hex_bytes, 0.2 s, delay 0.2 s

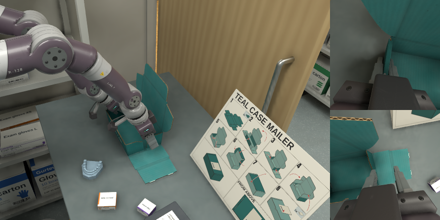R -21 747 725, 29 95 14, 46 -1 -89, 46. L -124 816 960, 56 76 33, 48 3 -88, 15. Base. Camera 846, 3 64 76, 100 -4 0

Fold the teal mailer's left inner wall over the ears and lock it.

7FB7E380D80080080082B8017FC804800800800DA2800800800
